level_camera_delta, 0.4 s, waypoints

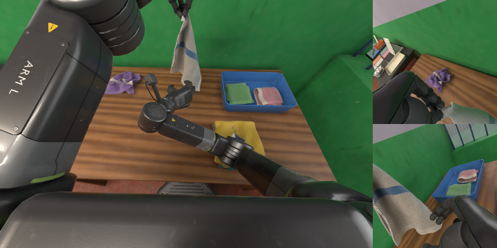R -30 383 404, -17 41 90, 98 0 18, 42, tips 15 18 125, 24 76 126, 6 76 126, -10 40 66, -21 39 59. L -13 180 517, 0 100 0, 88 0 -48, 0, tips 14 -36 124, 24 -47 125, 6 -47 126, -10 -43 56, -22 -42 51. Base. Camera 568, 0 87 50, 100 0 0

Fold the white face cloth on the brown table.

R500500500500500500499t500500500m500499500r500500499l500499500 L500500500500500500500t506466484i494517492m498517489r500500500l501501500
